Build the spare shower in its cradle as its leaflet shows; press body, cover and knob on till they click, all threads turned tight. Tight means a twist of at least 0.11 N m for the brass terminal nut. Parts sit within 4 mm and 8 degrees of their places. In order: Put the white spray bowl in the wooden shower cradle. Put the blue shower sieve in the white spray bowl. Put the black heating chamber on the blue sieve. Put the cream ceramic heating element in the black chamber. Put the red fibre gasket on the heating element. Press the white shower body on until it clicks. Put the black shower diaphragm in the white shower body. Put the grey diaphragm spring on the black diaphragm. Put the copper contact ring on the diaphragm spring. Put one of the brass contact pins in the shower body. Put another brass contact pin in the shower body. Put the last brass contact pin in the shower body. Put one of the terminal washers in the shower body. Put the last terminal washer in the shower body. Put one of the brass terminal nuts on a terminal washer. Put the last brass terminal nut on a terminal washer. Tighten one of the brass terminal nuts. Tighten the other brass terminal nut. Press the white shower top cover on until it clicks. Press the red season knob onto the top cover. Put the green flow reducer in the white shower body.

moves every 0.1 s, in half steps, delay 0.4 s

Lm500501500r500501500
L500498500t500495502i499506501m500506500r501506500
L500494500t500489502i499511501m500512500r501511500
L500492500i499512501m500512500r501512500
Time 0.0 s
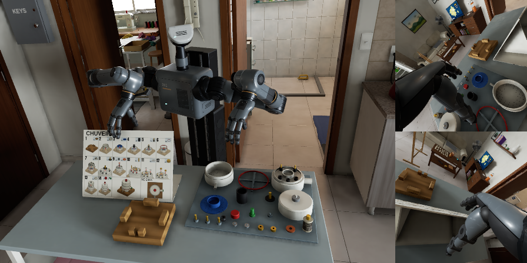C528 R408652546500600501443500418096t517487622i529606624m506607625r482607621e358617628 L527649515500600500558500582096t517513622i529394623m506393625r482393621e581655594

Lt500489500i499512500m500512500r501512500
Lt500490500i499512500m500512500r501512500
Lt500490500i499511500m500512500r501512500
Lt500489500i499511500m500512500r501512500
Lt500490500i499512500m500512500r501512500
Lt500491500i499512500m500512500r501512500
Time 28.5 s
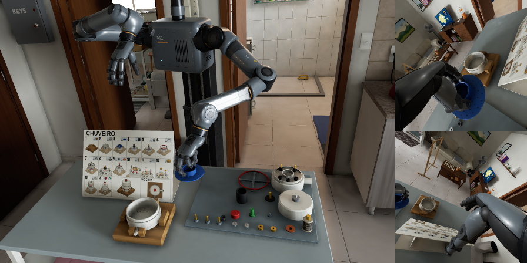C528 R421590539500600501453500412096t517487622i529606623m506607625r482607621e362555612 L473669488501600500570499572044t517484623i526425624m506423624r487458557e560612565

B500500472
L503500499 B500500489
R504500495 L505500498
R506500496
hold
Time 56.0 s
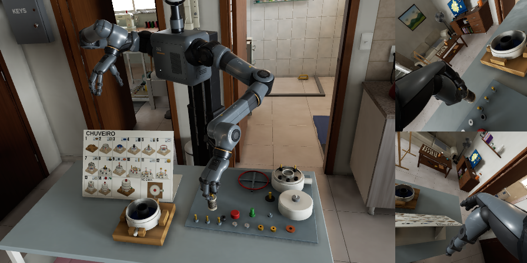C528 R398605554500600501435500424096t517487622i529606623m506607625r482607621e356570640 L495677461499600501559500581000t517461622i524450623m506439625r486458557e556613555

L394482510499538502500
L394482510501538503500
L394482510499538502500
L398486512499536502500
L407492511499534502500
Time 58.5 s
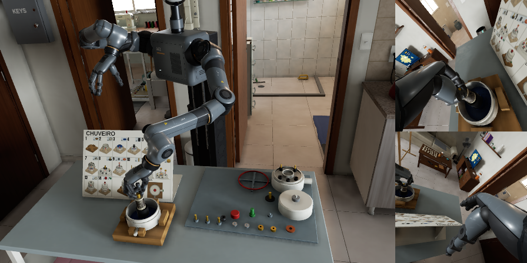C528 R398605554500600501435500424096t517487622i529606623m506607625r482607621e356570641 L432679468497600501598503517000t517461623i524450623m506439625r486458557e514623537

L500510500
L500510500
L500510500
L500510500
L500512500
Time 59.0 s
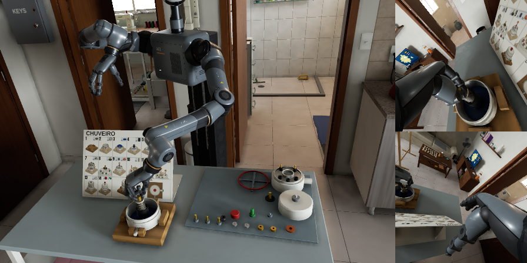C528 R398605554500600501435500424096t517487622i529606623m506607625r482607621e356570641 L432682468497600501598503517000t517461623i524450623m506439625r486458557e513624537

L499512502
L499510502
L502510501
L502510501
L500510500
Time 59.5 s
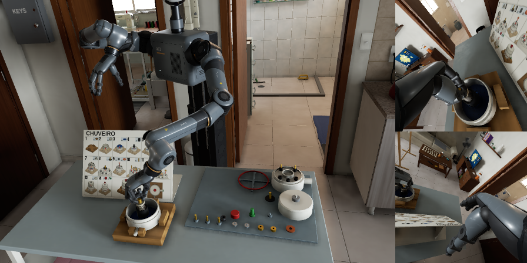C528 R398605554500600501435500424096t517487622i529606623m506607625r482607621e356570641 L432685468497600501598503517000t517461623i524450623m506439625r486458557e512625538

L500512500
L500512500
L500510500
L499510502
L499508502
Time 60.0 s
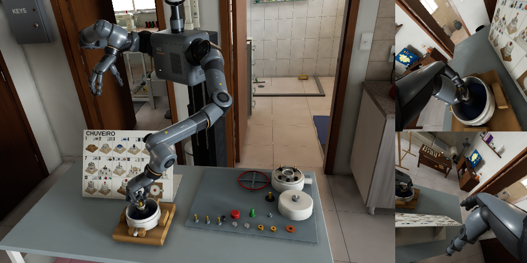C528 R398605554500600501435500424096t517487622i529606623m506607625r482607621e356570641 L432688468497600501598503517000t517461623i524450623m506439625r486458557e511626538

hold
L500500500
hold
hold
hold
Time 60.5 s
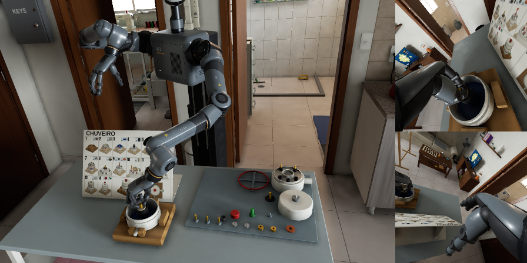C528 R398605554500600501435500424096t517487622i529606623m506607625r482607621e356570641 L432691468497600501598503517000t517461623i524450623m506439625r486458557e510627539

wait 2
Lt500490497i500504499m500508496
Lt500498499i500501499m500502499
Lt500501500i500499500m500499500
Lt500501500i500498500m500499500
Lt500502500i500497500m500498500
Lt500502500i500497500m500498500
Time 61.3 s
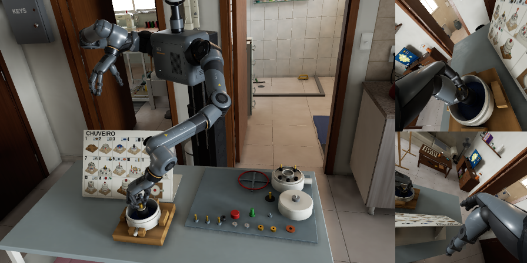C528 R398605554500600501435500424096t517487622i529606623m506607625r482607621e356570641 L432691468497600501598503517001t517462623i524451623m506439625r486458557e510627539

Lt500507500i501489501m500493500r500501502
Lt500507500i501488501m500493499r500501505
Li501490501r500501505
Lt500503501m500499500r500501506
Li500497501m500503501r500501505
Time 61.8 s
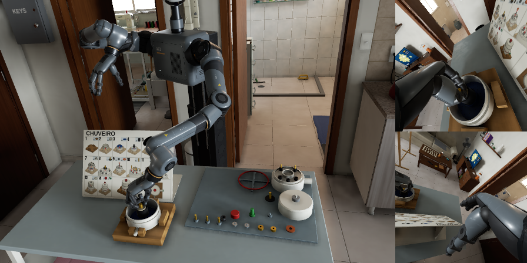C528 R398605554500600501435500424096t517487622i529606623m506607625r482607621e356570641 L432691468497600501598503517007t517465623i524447623m506436625r486458557e510627539

Lm500504501r500501504
Lm500503500
Lr500500501
hold
hold
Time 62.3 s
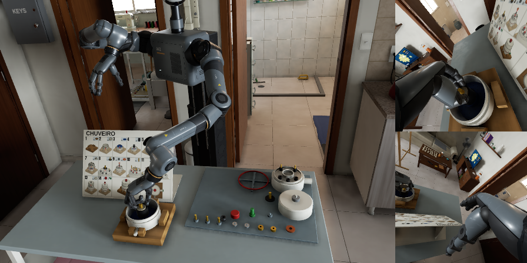C528 R398605554500600501435500424096t517487622i529606623m506607625r482607621e356570641 L432691468497600501598503517023t517472624i525434625m506432625r487460565e510627539

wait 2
L502478501
L506454502t500498500i500502500m500502500
L521440507500506500500t500495499
L541444515500512500500t500499500
L570468525500522500500
L593498532500530500500
L603512534500532500500
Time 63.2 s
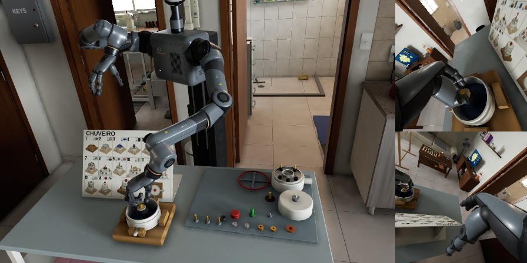C528 R398605554500600501435500424096t517487622i529606623m506607625r482607621e356570641 L432686468497600501598503517021t517472624i525434625m506434625r487460566e512626538

L604516536501534498500
L606518537501534498500
L604518536501534498500
L602518536501534498500
L602518536500534500500e545480521
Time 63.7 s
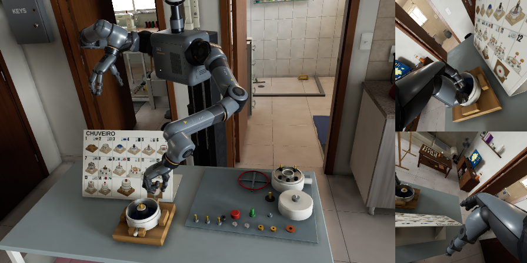C528 R398605554500600501435500424096t517487622i529606623m506607625r482607621e356570641 L452680475497600501600503497018t517470624i525436625m506436625r487460566e529623541

L606518537500534500500
L604516536501532498500
L604518536501532498500
L604518536501534498500
L604518536501534498500
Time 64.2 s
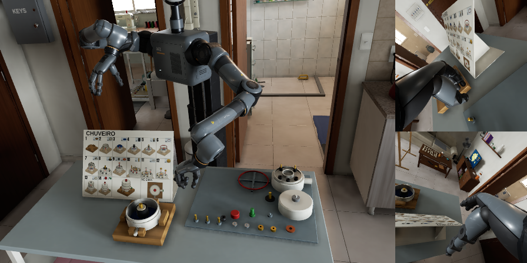C528 R398605554500600501435500424096t517487622i529606623m506607625r482607621e356570641 L480685484498600501594502466018t517470624i525436625m506436625r487460566e544619547

L603518534501532498500
L604518536501534498500
L604518536501534498500e524480516
L604518536501532498500e522478515
L604518536501532498500
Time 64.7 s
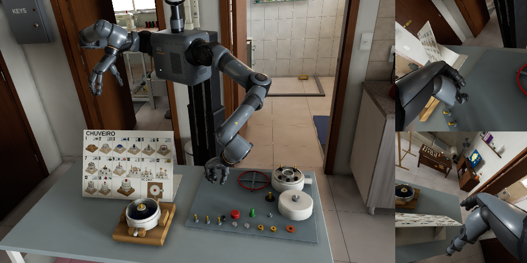C528 R398605554500600501435500424096t517487622i529606623m506607625r482607621e356570641 L508689493499600500579501439018t517470624i525436625m506436625r487460566e554615554

L598520534500532500500
L588524532500530500500
L564536522499522497500
L536546513499510497500
L513542505501504498500
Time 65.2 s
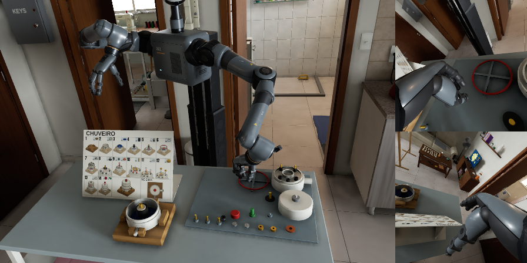C528 R398604554500600501435500424096t517487622i529606623m506607625r482607621e356570641 L536693503500600500557500418018t517470624i525436625m506436625r487460566e560610559

L502530501
L498518499
L500510500
hold
hold
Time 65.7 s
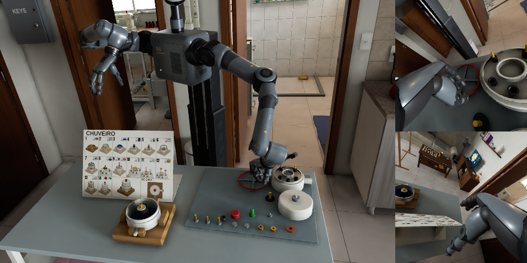C528 R398605554500600501435500424096t517487622i529606623m506607625r482607621e356570641 L551703508500600500542500409018t517470624i525436625m506436625r487460566e560614560

hold
hold
L500512500
L502526501
L500530500
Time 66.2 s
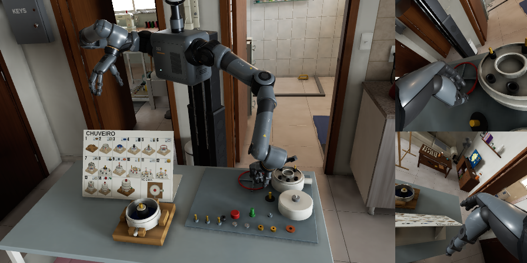C528 R398605554500600501435500424096t517487622i529606623m506607625r482607621e356570641 L551706508501600500542500409018t517470624i525436625m506436625r487460566e559616560

L500524500
L500514500
hold
L499502502
Lt500497500i500503500m500503500
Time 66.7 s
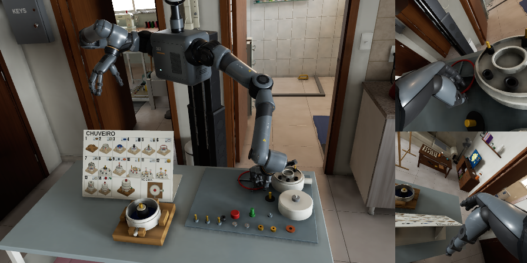C528 R398605554500600501435500424096t517487622i529606623m506607625r482607621e356570641 L552711508501600500542500409018t517470624i525436625m506436625r487460566e556619559

Lt500495500i499506500m500505500
Lt500494500m500505500
Lt500493500i499506500m500505500
Lt500493499i499506500m500505500
Lt500492499i499506500m500505500
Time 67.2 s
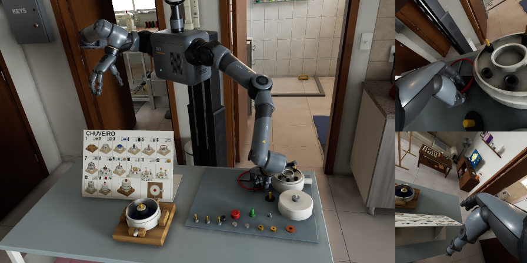C528 R398605554500600501435500424096t517487622i529606623m506607625r482607621e356570641 L552712508501600500542499409016t517470624i525437625m506437625r487460566e556620559

Lt500493499i500505499m500505500
Lt501496499m500501500
Lt501490496i500506497m500503497r500500498
Lt502484494i499508497m500506496r500500497
Lt502482493
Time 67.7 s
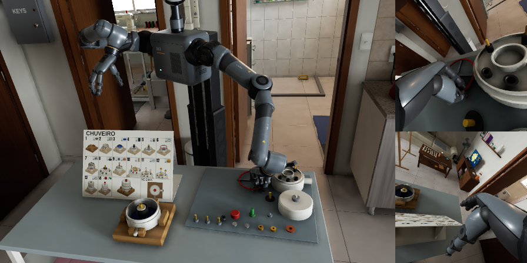C528 R398605554500600501435500424096t517487622i529606623m506607625r482607621e356570641 L552712508501600500542499409003t517464624i524445626m506445625r487460566e556620559

L499498502t502483494i499508497r500500497
L499480502500498500500m500506497r500500497
L496458498i499509496
L480444492500492500500r500500497
L456442486500484500500e516464498
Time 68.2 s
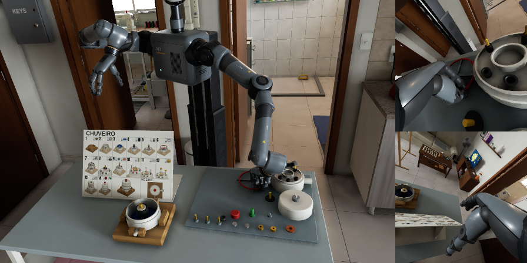C528 R398605554500600501435500424096t517487622i529606623m506607625r482607621e356570641 L552712508501600500542500409000t516462623i524446625m506445624r487460564e556620559

L430454475498476499500
L410466465499468497500r500499498
L401472461501464498500
L401474461500464500500
L402474464498466499500r500499499
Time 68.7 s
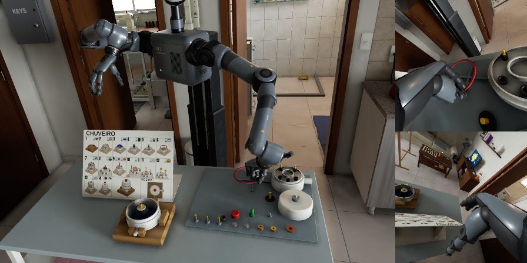C528 R398605554500600501435500424096t517487622i529606623m506607625r482607621e356570640 L545700506502600499550499413000t516462623i524446625m506445624r487460559e560613560

L404474465498466499500
L402474464498464499500
L402474464498464499500e478504480
L402474464498466499500e476502479
L404474465498466499500
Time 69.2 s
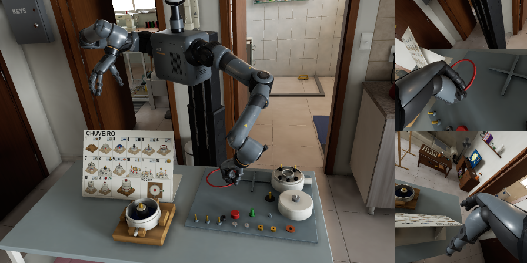C528 R398605554500600501435500424096t517487622i529606623m506607625r482607621e356570641 L518693496504600499575496434000t516462623i524446625m506445624r487458557e556614556

L402474464498464499500
L403474462496464498500
L402474464496466498500
L402474464498466499500
L405476463498464499500
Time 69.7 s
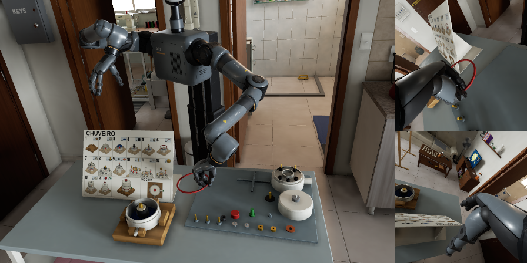C528 R398605554500600501435500424096t517487622i529606623m506607625r482607621e356570641 L492686486506600500592494462000t516462623i524446625m506445624r487458557e549616550

L405476463496464498500
L407480464496466498500
L412486466498468499500
L435508475498474499500
L457530484498484499500t504484495r500499499
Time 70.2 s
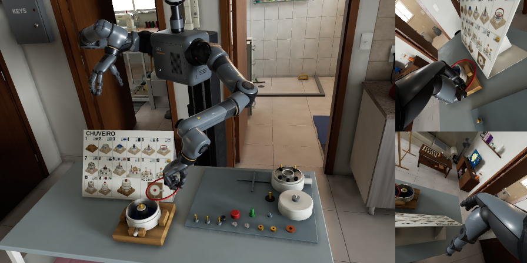C528 R398605554500600501435500424096t517487622i529606623m506607625r482607621e356570640 L465679476508600501600492495000t516462623i524446625m506445624r487458557e537619543

L480550492498492499500
L495556496
L501546498
L500530500
L502518501
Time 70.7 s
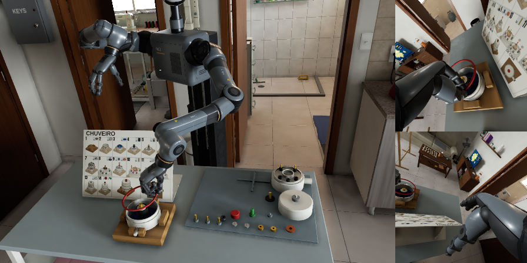C528 R398605554500600501435500424096t517487622i529606623m506607625r482607621e356570641 L446681470509600502598491517000t517462624i524446625m506445624r486457556e523622539

L501510503
hold
L500502500
Lt502485494
hold
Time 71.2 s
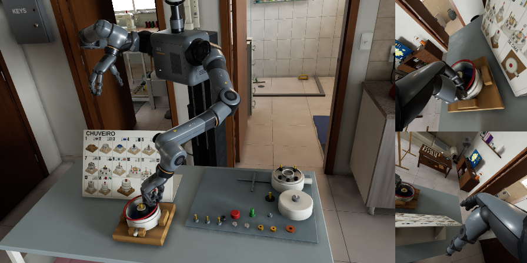C528 R398605554500600501435500424096t517487622i529606623m506607625r482607621e356570641 L446690469509600502598491518000t517462624i524446625m506445624r486457556e519626540

L500498500
hold
hold
hold
hold
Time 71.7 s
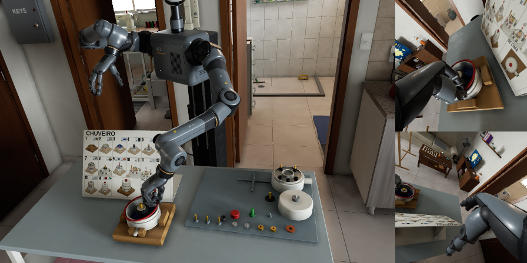C528 R398605554500600501435500424096t517487622i529606623m506607625r482607621e356570641 L446691469509600502598491518000t517462623i524446625m506445624r486457556e519626540

Le495512507
Le489522511
hold
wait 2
L502500501499500502500
L501502503498502506500
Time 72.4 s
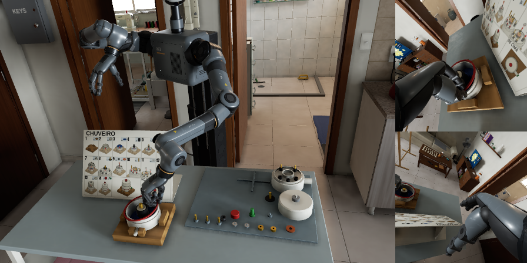C528 R398605554500600501435500424096t517487622i529606623m506607625r482607621e356570641 L446691469509600502598491518000t517462623i524446625m506445624r486457556e518628541

L503504503498502506500
L501508503498500504500
L502510501
L502508501
L504504502
L504504502
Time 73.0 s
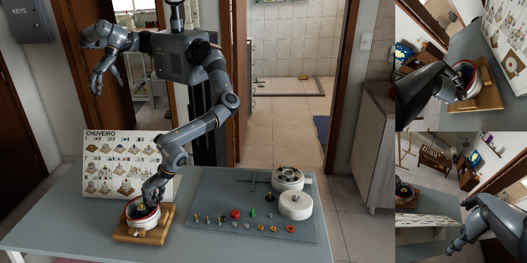C528 R398605554500600501435500424096t517487622i529606623m506607625r482607621e356570641 L447691470506600501598494517000t517462623i524446625m506445624r486457556e519629542

L502506501
hold
L500498500
hold
L500500500
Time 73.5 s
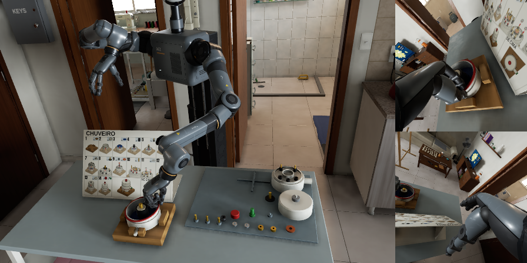C528 R398605554500600501435500424096t517487622i529606623m506607625r482607621e356570641 L447693470505600500598495517000t517462623i524446625m506445624r486457556e519630542

hold
hold
hold
Lt501491497i500506498m500504498
Lt500498500i500501500m500501500
